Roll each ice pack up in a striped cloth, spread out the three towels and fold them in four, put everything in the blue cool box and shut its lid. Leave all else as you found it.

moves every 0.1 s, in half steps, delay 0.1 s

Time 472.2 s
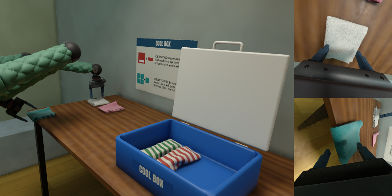C516 R321631579557565551548424543084e394527555 L406624668501600500423500436084e281552650

Re503496495
hold
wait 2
L502496496
R500498494 L502496493
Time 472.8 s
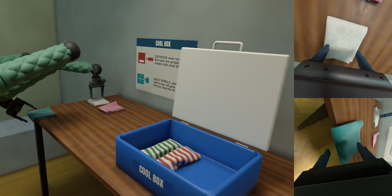C516 R321631579557565551548424543084e393526555 L406624668500600500423500436084e281552650

R502498493 L502496493
hold
hold
R507502505
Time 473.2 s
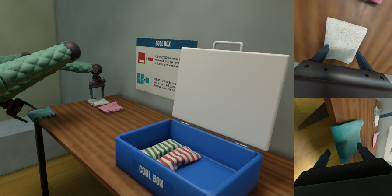C516 R322631578557565551548424543084e394526555 L407624668500600500423500436084e281552649

R513508512
R521512519
R524512519502500499500
R523510517
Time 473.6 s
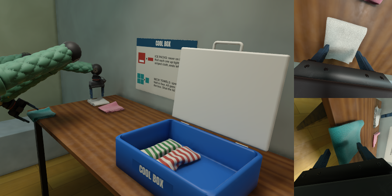C516 R324633581557565551548424544084e396527554 L407624668501600500423500436084e281552649

R517508514
R513504509
R508500506500502500490
R503496500
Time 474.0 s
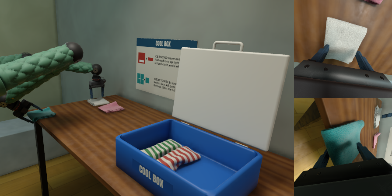C516 R328635585557564551547423543084e398527552 L407624668501600500423500436084e281552649

R496492495500500500475
R492484491
R491478489502500499476
R490478488
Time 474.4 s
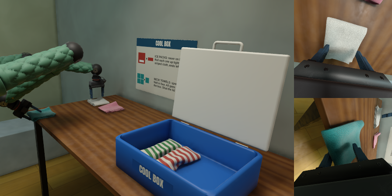C516 R328634585557564551548423543059e398527552 L407624668500600500423500436084e281552649

R492476491502500499472
R491486489
R492494491501500502491
R495502494500500500492
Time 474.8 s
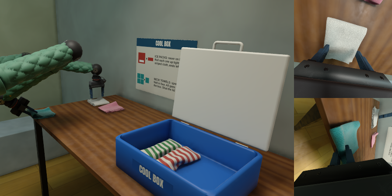C516 R326630583557564551547423543016e397525552 L407624668500600500423500436084e281552649

R496504495500500500493
R497502497500500500493
R499498496500500500494
hold
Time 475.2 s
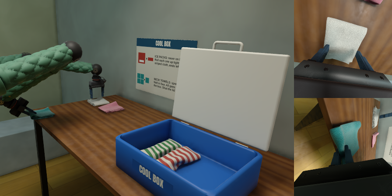C516 R325631582557564551548423543012e396526553 L407624668501600500423500436084e281552649

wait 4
R500492497498500501500
R502484499498500504500
R504474502497500505500e526480472
R505466503494500508500
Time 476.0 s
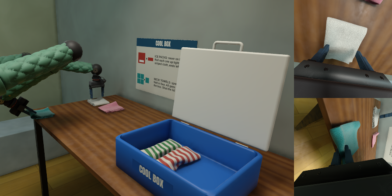C516 R325630582556565551548424544012e398525551 L407624668501600500423500436084e281552649

R505462503494500508500
R507462505494500508500
R508462506494500508500
R511460506492500509500
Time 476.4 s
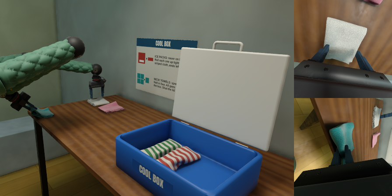C516 R326623583553570548552429547012e403519545 L407624668500600500423500436084e281552649

R512460505491500511500
R514458507489500512500
R518456508488500513495e545486442
R521456509488500513495e547490441
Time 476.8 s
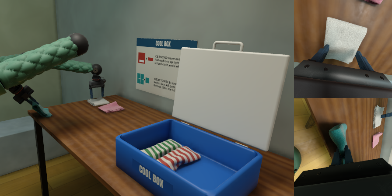C516 R329615585547577542558437552011e411515535 L407624668501600500423500436084e281552649

R522454507488500513495e548494440
R524454506489500515500e547500438
R525454502489502515500e541498441
R529454496489504512500e538498443
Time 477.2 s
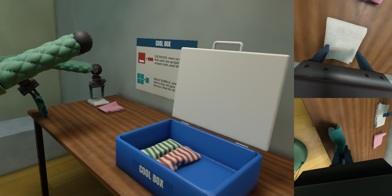C516 R334606587539585535564448557010e419511523 L407624668501600500423500436084e281552649

R536452487492506509500
R548450477494506508500
R561446466494508508500
R568446457494510508500
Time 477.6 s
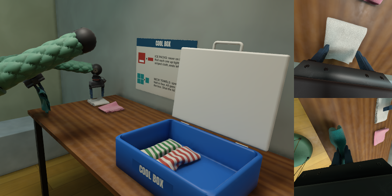C516 R342596585533590528569457557010e427509509 L407624668501600500423500436084e281552649

R574448451494510508500e549508391
R580448446492508509500e548510382
R582452442491508508500e545518381
R584458441492508507500e540524381
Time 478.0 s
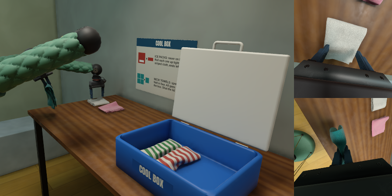C516 R358585575528593522576464555009e437509485 L407624668500600500423500436084e281552649

R582464445494510508500e532528387
R582468445494512508500e529532393
R580474446495514504500e522532404
R579478448498516501500e515530408
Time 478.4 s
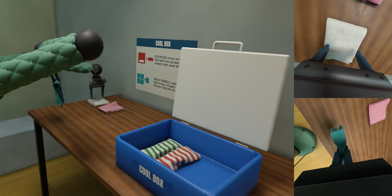C516 R376578563524596516581472551009e443513459 L407623667500600500423500436084e281552649

R580478446499520498500
R580478446499520498500
R582480445500520500500
R582480442500520500500e500534415
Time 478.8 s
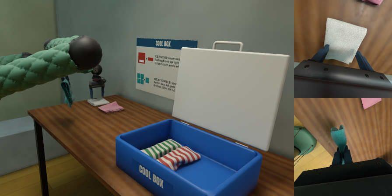C516 R393574552525596512588472540009e446519438 L407623667500600500423500436084e281552650

R584480441497520500500e499532416
R587480438497520500500e496536419
R588484440500520500500e494542423
R587484438500520500500e491540428
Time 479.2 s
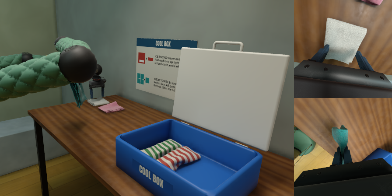C516 R412571539525596508593474527008e445526419 L407623667500600500423500436084e281552650

R588484437500522500500e489540433
R587486438499522498500e490540443
R588488440499520498500e490538448
R588488440499520498500e489536451
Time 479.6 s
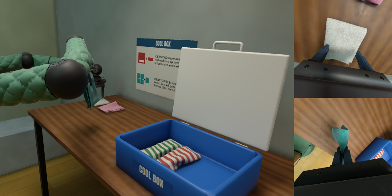C516 R431568526526597504596474513008e442535402 L407624667500600500423500436084e281552650

R589488438500520500500e488534455
R587490438500520500500e487532461
R587492438499520498500e488528465
R586494441499520498500
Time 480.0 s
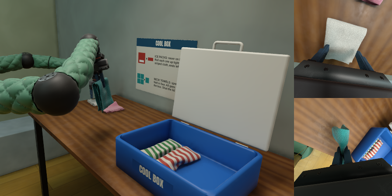C516 R451567513525597501597475499008e439543390 L407624667500600500423500436084e281552650

R586496444499520498500
R591496443499520496500
R591496443498520494500
R593496443498520494500 L497496500
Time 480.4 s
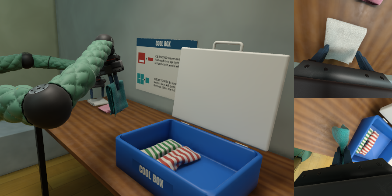C516 R470567501526597496595474486008e436549383 L407624667500600500423500436084e281552650

R595496444498520494500
R593496446498520494500e500500500
R593496446498520494500e500496500
R593494446499520493500
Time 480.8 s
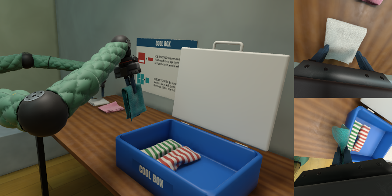C516 R491567488527596491592471472008e434552380 L407623667500600500423500436084e281552650

R592496447499520493500
R592496447498520494500
R590496446498518494500
R588498445498518494500
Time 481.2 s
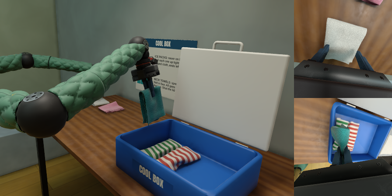C516 R511567477529595486586468460008e434552380 L407623667500600500423500436084e281552650

R586496444498520494500
R582496445498520494500e512480526
R576496445499520493500
R572494443499518493500
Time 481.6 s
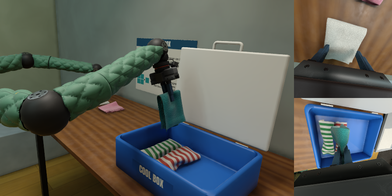C516 R530568464528594480579465449008e435551382 L407623668500600500423500436084e281552650

R569498443496514493500
R565500444496510493500
R565506444495510494500
R563508445493508492500
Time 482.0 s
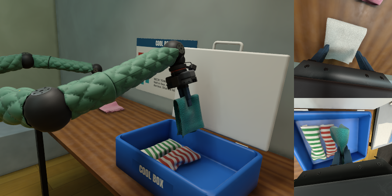C516 R545569452529592476571462441008e436550384 L407623668500600500423500436084e281552650

R562510449495508491500
R560512448496508493500e516484534
R560514448495508494500
R558514447493508492500
